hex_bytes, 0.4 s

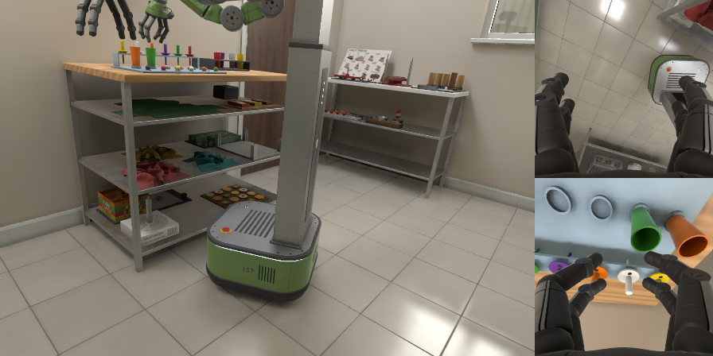R -500 -32 1579, -29 94 18, -51 1 -86, 49, tips 18 -33 147, 18 32 147, -18 32 146, -18 -32 146. L -416 -24 955, 0 100 0, 29 0 96, 126, tips 18 74 147, 18 -74 147, -18 -74 147, -18 74 147. Base. Camera 962, 2 34 94, 100 -7 0

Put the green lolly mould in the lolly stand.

87295389B8008008009C9800800800800800800800800800800800800800800800800800800000800800800800800800800800800800800800800800800
